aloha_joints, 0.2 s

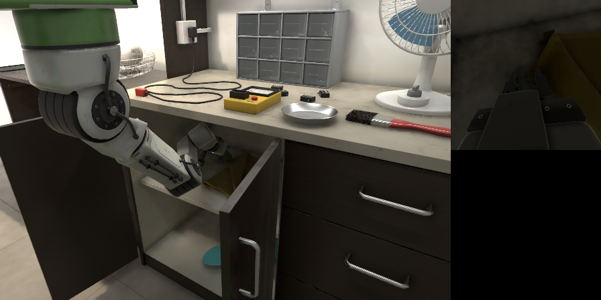R joints -3 40 -46 58 -6 -55 51, 1038 205 439, 71 1 -70, 2 -100 0, 37. Torso joints 78. Camera 49 -480 1018, 75 52 -41, 56 -83 -2
[-0.055, 0.690, -0.810, 1.005, -0.111, -0.958, 0.897, 0.39, 0.078]

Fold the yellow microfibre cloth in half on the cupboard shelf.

[-0.048, 0.686, -0.809, 1.005, -0.109, -0.955, 0.890, 0.24, 0.078]
